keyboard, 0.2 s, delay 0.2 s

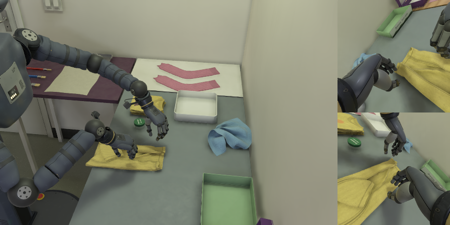R -178 962 987, -5 99 12, 94 1 35, 26, tips 15 27 124, 21 67 125, 4 68 125, -12 68 122, -27 69 110. L -55 968 1105, -5 100 -5, -82 -1 57, 26, tips 15 -26 124, 21 -67 126, 4 -67 125, -12 -68 122, -28 -70 109. Base. Camera 1042, 1 60 80, 100 -1 0

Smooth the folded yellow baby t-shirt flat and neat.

R> d39 f3 s2 j1 L> d11 f2 s7 k1 q1 j2
